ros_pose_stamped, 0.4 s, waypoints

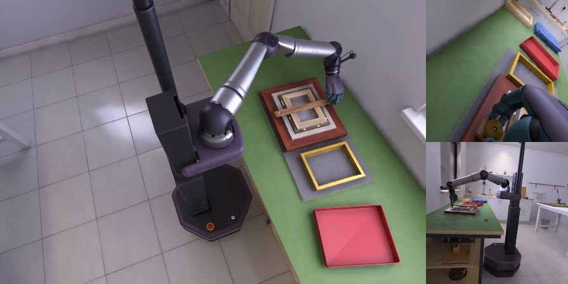R 676 67 914, 0 0 -100, -5 -100 0, 22, tips 15 28 124, 24 65 125, 6 64 125, -9 40 62, -20 39 56. Base. Camera -83 -459 1989, 12 43 -90, 94 -35 -4
pose: {position: {x: 0.6764, y: 0.0670, z: 0.9139}, orientation: {x: -1.000, y: 0.024, z: 0.002, w: 0.001}}
gripper: {position: 0.0220}
thumb: {thumb_x: 0.0152, thumb_y: 0.0276, thumb_z: 0.1238}
index: {index_x: 0.0239, index_y: 0.0647, index_z: 0.1252}
middle: {middle_x: 0.0057, middle_y: 0.0644, middle_z: 0.1245}
ring: {ring_x: -0.0095, ring_y: 0.0401, ring_z: 0.0625}
little: {little_x: -0.0205, little_y: 0.0391, little_z: 0.0562}
base: {forward: 0.0000, left: 0.0000, turn_left: 0.000}

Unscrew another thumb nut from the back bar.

pose: {position: {x: 0.6756, y: 0.0663, z: 0.9146}, orientation: {x: -0.899, y: -0.438, z: -0.001, w: 0.003}}
gripper: {position: 0.0070}
thumb: {thumb_x: 0.0164, thumb_y: 0.0453, thumb_z: 0.1190}
index: {index_x: 0.0221, index_y: 0.0541, index_z: 0.1222}
middle: {middle_x: 0.0063, middle_y: 0.0557, middle_z: 0.1218}
ring: {ring_x: -0.0095, ring_y: 0.0401, ring_z: 0.0586}
little: {little_x: -0.0205, little_y: 0.0397, little_z: 0.0532}
base: {forward: -0.0002, left: 0.0000, turn_left: 0.000}
